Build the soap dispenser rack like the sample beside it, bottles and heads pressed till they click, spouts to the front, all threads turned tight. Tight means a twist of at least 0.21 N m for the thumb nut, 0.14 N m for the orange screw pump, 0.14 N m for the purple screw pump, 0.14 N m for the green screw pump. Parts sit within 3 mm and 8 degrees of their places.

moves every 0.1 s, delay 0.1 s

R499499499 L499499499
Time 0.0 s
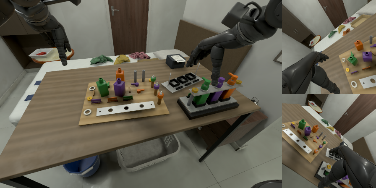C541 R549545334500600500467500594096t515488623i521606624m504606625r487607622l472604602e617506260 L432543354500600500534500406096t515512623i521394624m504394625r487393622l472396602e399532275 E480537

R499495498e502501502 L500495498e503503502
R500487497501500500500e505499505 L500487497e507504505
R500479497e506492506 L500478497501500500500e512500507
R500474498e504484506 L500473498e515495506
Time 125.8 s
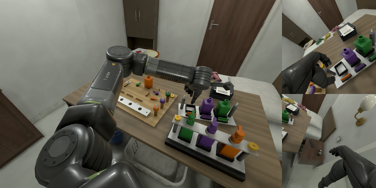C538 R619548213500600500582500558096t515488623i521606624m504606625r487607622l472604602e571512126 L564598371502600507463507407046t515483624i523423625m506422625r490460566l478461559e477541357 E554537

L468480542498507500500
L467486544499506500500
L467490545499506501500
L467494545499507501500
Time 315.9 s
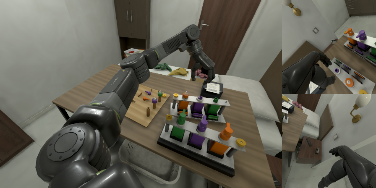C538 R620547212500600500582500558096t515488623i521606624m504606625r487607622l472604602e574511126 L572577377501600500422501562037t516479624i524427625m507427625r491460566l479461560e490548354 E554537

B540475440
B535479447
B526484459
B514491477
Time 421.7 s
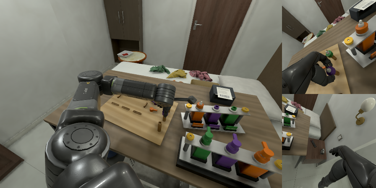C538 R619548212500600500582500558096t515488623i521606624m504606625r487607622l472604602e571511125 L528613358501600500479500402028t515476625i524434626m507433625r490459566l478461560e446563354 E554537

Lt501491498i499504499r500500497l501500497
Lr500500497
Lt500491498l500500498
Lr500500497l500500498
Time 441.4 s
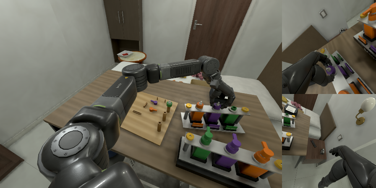C538 R619548212500600500582500558096t515488623i521606624m504606625r487607622l472604602e571511125 L590600355499600501406499534026t514473624i524432625m506433626r490459558l478459553e491557354 E554537

L499499499499506500500t500499500i500501500m500501500l500500501
L498498499500473500500t501500500i500499500m500499500r500500501l500501501
L497498500500457499500t501500500i500498500m500498500
L498499500500455499500t501501500i500497500m500498500
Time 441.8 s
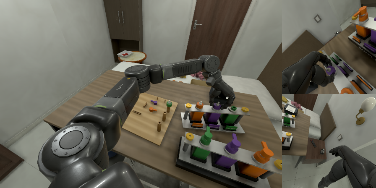C538 R619548212499600500582500558096t515488623i521606624m504606625r487607622l472604602e570511125 L590600355499600501405499532028t514475624i524432625m506432626r490459558l478459553e493558354 E554537

L499499500500455499500t500502500
L500499500500453500500e497494501
L500499500500452500500m500500499
L500499500500449500500
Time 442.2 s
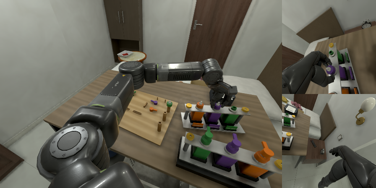C538 R619548212499600500582500558096t515488623i521606624m504606625r487607622l472604602e571511125 L590600355499600500405499468032t514476624i524429625m506430626r490459559l478460554e488555355 E554537

L500498500500445499500
L500499500500442500500
L500500500500442500500t501499500m501501500r500501507l501501506e545497481
L500499500501442501500t501495500i500504500m501504500
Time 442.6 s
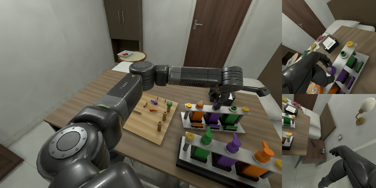C538 R619547212500600500582500558096t515488623i521606624m504606625r487607622l472604602e571511126 L590600355500600499454499411032t514476624i524429625m506430625r490459559l478460554e498554352 E554537

L500499500501444501500
L499500499500474501500t500501500i500504500m500505500
L499501500500518501500t501501500i500505500m499500500e485498509
L498500501499548500500t501496499i499501500m499502499
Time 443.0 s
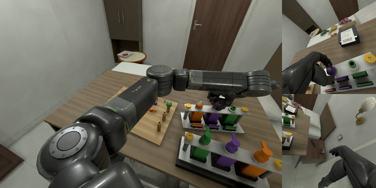C538 R619548213499600500582501558096t515488623i521606624m504606625r487607622l472604602e570511126 L590600356500600500504500400028t515475625i524432625m507433626r490460566l479461560e513555344 E554537

L497500500499557500500t501491498i499502499m500503498r500500498l500500498
L498499500499558500500t500490498m500503499r500500497e456501519
L499499499499558500500t499492499i500504499l501500497
L499499500499555500500t498494499r500500497e469499510
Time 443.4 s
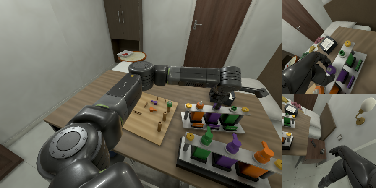C538 R619548212500600500582500558096t515488623i521606624m504606625r487607622l472604602e571511125 L590600355499600500432499426026t516473624i524432625m506433625r490460563l479461558e498554352 E554537

L499499500499551499500r500500497l501500498
L499499500499547499500m500504499l500500498
L499499500499545499500i499505499r500500497l500500498
L499499499499545499500
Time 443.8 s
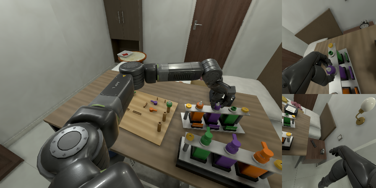C538 R619548212499600500582500558096t515488623i521606624m504606625r487607622l472604602e571511125 L590601355499600501401499488026t515473624i524431625m506432625r491460560l479461555e488555355 E554537

L499499499499545500500t500498499i500502499m500502499r500500499
L499499499499547500500t501500500i501500500m500500499r500500502l500500501
L499499499499543500500t500501500i500499500m500499500e532503488
L499499499499526499500t500502500i500498500m500498500r500500501
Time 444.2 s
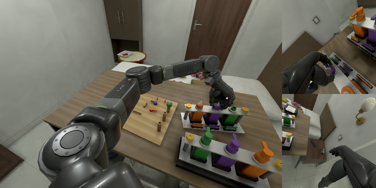C538 R619548212499600500582500558096t515488623i521606624m504606625r487607622l472604602e571511125 L590601355499600500413499550028t515474624i525431625m506432625r491460560l479461555e494559353 E554537

Lt499502500i500497500m500498500
Li500498500
Lt500502500r500500501l500500501
Li500501500r500500502l500500502
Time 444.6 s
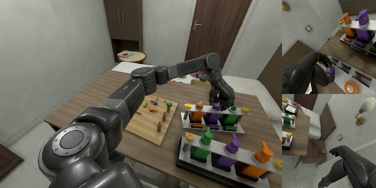C538 R619548213500600500582500558096t515488623i521606624m504606625r487607622l472604602e571511125 L590601355500600500422500562032t515476624i524428625m506429625r491460561l479461555e500559351 E554537

L500499500500487500500
L500499500500468500500r499500502l500500502
L498499500500456500500i499500500r499500502l500500502e468491512
L498499500500454500500r500500502
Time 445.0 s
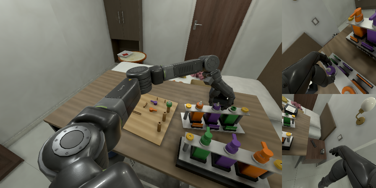C538 R619548213499600500582501558096t515488623i521606624m504606625r487607622l472604602e571511125 L590601355499600500407499538033t515477624i524429625m506429625r490460563l478461558e495559353 E554537

L499498499500455500500r500500502l500500502
L500499499500455499500r500500502
L500499500500454499500
L500499500500452500500l501500500
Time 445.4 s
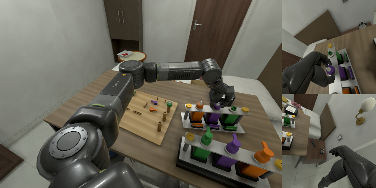C538 R619548212500600500582500558096t515488623i521606624m504606625r487607622l472604602e571511125 L590601355500600500403500475033t515477624i523429625m506429625r490460566l478461560e488554356 E554537

L500499500500448500500
L500499500500444500500
L500499500500442500500
L500498501501442500500t500496500i500504500m501503500
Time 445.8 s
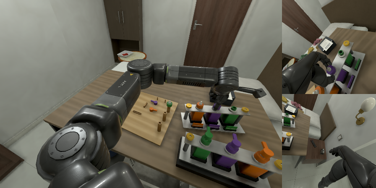C538 R619548212500600500582500558096t515488623i521606624m504606625r487607622l472604602e571511125 L590601355500600499445500417033t515477624i523429625m506429625r490460566l479461560e496552353 E554537

L499499500501441501500t500495500i500505500m501504500e551500473
L499500499500454501500i500505500m500504500
L499500500500495501500t500501500m500504500
L498500501499535501500t501498500m500501500
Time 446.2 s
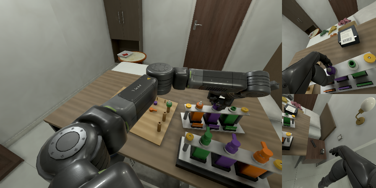C538 R619548213500600500582500558096t515488623i521606624m504606625r487607622l472604602e571511126 L590600355500600500507500400028t514475625i524432626m507432625r490460566l479461560e513553344 E554537

L497500501499555500500t501493499i500503499m500503499r500499498l500500498e454498525
L497500500499558500500t500490498i500503499r500500497
L498499499500558500500i500504499m500503499r500500497l501500497
L499499499500556500500i499506499r500500497e465503512
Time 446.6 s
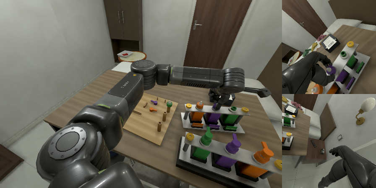C538 R619548213500600500582500558096t515488623i521606624m504606625r487607622l472604602e571511126 L590601355499600500448500415027t516474625i524433626m506433625r490460564l479461558e500553352 E554537

L499499500499551499500m500504499r500500497l501500498e474498508
L499499500499547499500t498494499r500500497l500500498
L499500499499545499500
L499500499499544500500t497494498r500499498l500500498
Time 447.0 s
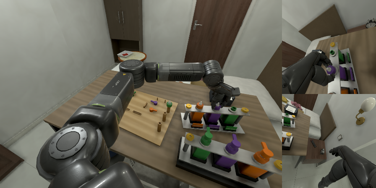C538 R619548213499600500582500558096t515488623i521606624m504606625r487607622l472604602e571511125 L590601356499600501402500478026t516473624i524432626m506433625r490460560l479461555e488553355 E554537

L499500498499544500500
L500499497499546500500
L499499498499547500500t498494499i499508498m500502499r500499498l500499499
L498499496498538500500t499497500i500504499m500501500r500500499
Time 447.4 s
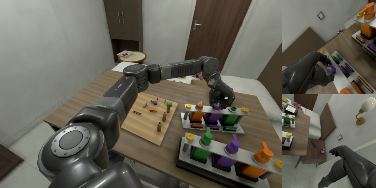C538 R619548213499600500582500558096t515488623i521606624m504606625r487607622l472604602e571511125 L590601356500600501408499539025t515473624i524431626m506434625r490459559l479461553e492558354 E554537

L498499497498521500500t501500500i500499500m501500500r500500501l500500501
L498499499499507500500t501500500i500498500m500499500l500501501
Lt501501499i500497500r500500501
Lt500502500i500497500m500498500
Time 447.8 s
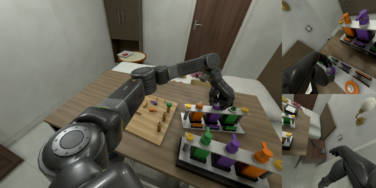C538 R619548213500600500582500558096t515488623i521606624m504606625r487607622l472604602e571511125 L590601355500600500422500562029t515475624i524431626m506432625r490459559l478461554e500559351 E554537

Li500497500m500498500
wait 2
Li500499500m500499500r500500502l501500502
Lt500501500i500501500r500500503
Lr499500504l500500502
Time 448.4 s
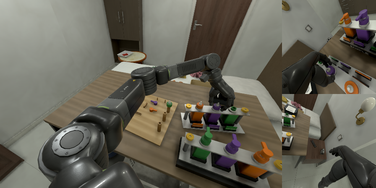C538 R619548213499600500582500558096t515488623i521606624m504606625r487607622l472604602e571511125 L590601355500600500422500562033t515477624i524427626m506429625r491459560l479461554e500559351 E554537

Ll500500502
Lr500500502
L499499500500499500500r500500502l500500502
L500499500500492500500
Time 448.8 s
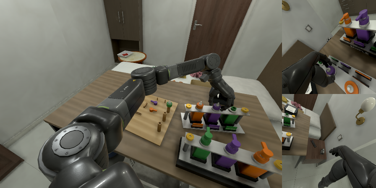C538 R619548213499600500582500558096t515488623i521606624m504606625r487607622l472604602e571511125 L590601355500600500422500562034t515477624i524428626m506429625r490459564l479461557e500559351 E554537

L501499501500483500500r500500502l500500502
L500499501501471500500
L499500500501461500500
L498499499500457499500
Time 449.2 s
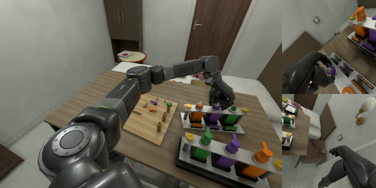C538 R619548213499600500582500558096t515488623i521606624m504606625r487607622l472604602e571511125 L590601356499600501407499536034t515477624i524428626m506429625r490459566l478461559e495559353 E554537

L499498499500456499500e484487505
L500498500499468499500
L500498500499485499500
hold
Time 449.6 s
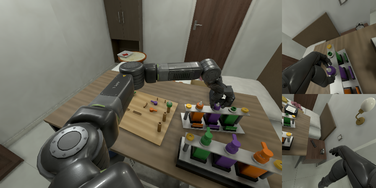C538 R619548213500600500582500558096t515488623i521606624m504606625r487607622l472604602e571511126 L591601356500600500401500486034t515477624i524428626m506429625r490459566l478461560e488555356 E554537

Lt500499500i500503499m500501500
Lt500495500i500507499m500505500
Li500506500
Lt500499500i500504500m500505500
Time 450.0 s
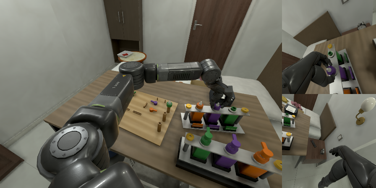C538 R619548213499600500582500558096t515488623i521606624m504606625r487607622l472604602e571511125 L590601356500600500401500485028t515475624i524432625m506432626r490459566l478461560e488555356 E554537

Lt500501500i500499500m500505500
Lt500495499i499503499m500502499
Lt501487498i499506499m500504498r500500497l501500498
Lt501484496i499508498m500505497
Lt501487497i499506499r500500497l501499497
L499500500500511500500i499507498r500500497
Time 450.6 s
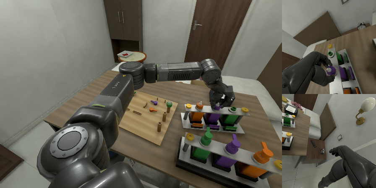C538 R619548213500600500582500558096t515488623i521606624m504606625r487607622l472604602e571511125 L591601356500600500401500485025t515474624i524434626m506434625r490459564l479461558e488555356 E554537

L500500500500526501500r500500497l501500498
L500500500500536501500t500487497i499508498m500506498r500500497l500500498
L499500499500539500500t498485496i499509498r500500497l500500498
L499500499500539499500t497483495i499510497m500506498l500500498
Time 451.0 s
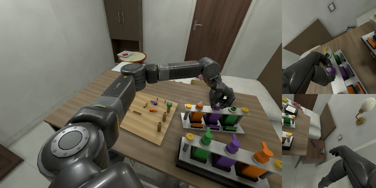C538 R619548213500600500582500558096t515488623i521606624m504606625r487607622l472604602e571511125 L591601356499600500401499514025t518474624i523433625m506435624r490459561l479460555e491557355 E554537

L499500499500539499500t496485496i499509498m500505499r500500498
L499499499500528500500t497494498i500504499m501502499r500500499
L499499500500514500500t498501500i500499500m501500500r500500501l500500501
Lt497502500i500498500m500499500
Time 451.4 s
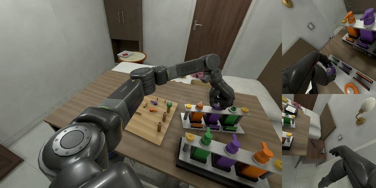C538 R619548213500600500582500558096t515488623i521606624m504606625r487607622l472604602e571511125 L591601355500600499420500559024t521473624i524434625m505435625r490460558l479460553e500560351 E554537

Lt497502500i500497500m500499500
Lt498502500i500497500m500498500
Lt499503500i500496500m500496500
Lt498503500i500496500m500494500r500500502l500500502
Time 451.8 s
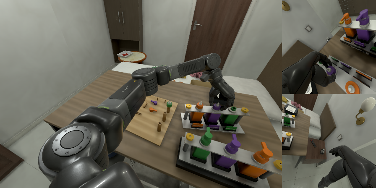C538 R619548213500600500582500558096t515488623i521606624m504606625r487607622l472604602e571511125 L591601356500600499422500562030t519476624i524431626m506433625r490460560l478460554e501560351 E554537

Lr500500504l501501503
Lt498501500i500499500r500500504
Lt498500500m501499500l501501502
Lr500500502l500500502
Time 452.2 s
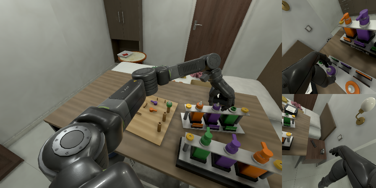C538 R619548213499600500582500558096t515488623i521606624m504606625r487607622l472604602e571511125 L591601356500600500422500562037t517479624i524427626m506427625r490460563l479461557e501560351 E554537

Lt499500500r500500502
hold
Ll500500501
hold
L499499500500494500500e494496504
L499500500501478500500
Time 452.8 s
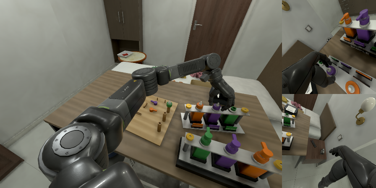C538 R619548213499600500582500558096t515488623i521606624m504606625r487607622l472604602e571511125 L591601356500600500421500562037t515479624i524427626m507427625r490460566l479461560e501560351 E554537

L498499500501462500500
L498498500500455499500
L499498499500455499500
L500499499500456500500
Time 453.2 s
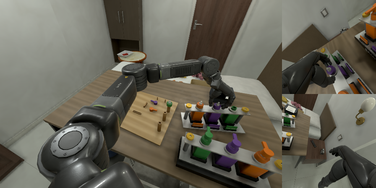C538 R619548212500600500582500558096t515488623i521606624m504606625r487607622l472604602e571511125 L590601356499600500401499515037t515479624i524427626m507427625r490460566l479461560e491557355 E554537

L500499499500459499500e497496501
L500499500500472499500
hold
hold
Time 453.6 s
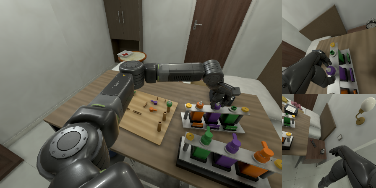C538 R619548212499600500582500558096t515488623i521606624m504606625r487607622l472604602e571511126 L590600356500600501405500469037t515479624i524427626m507427625r490460566l479461560e488555356 E554537

Lt500498500i500503500m500502500
Lt500495500i500505500m500504500
L500499500i500506500m500504500
Lt500495500i500506500m500504500
Lt500501500i500506500m500504500
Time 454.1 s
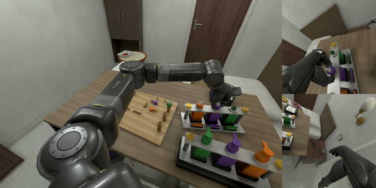C538 R619548212500600500582500558096t515488623i521606624m504606625r487607622l472604602e571511125 L590600356500600500405500468030t515476624i524432626m507430625r490460566l479461560e489554355 E554537

Li500501500m500504501
Lm500505500
Lt500497499i500504499m500501499
Lt500490498i499507498m500502498r500500499l500499499
Lt501488498i499507498m500503498r500500497l501500497
L499499500500501500500t501488497i499507498m499505498l501500497
L499499500500513500500t501488497i499508498r500500497l501500497
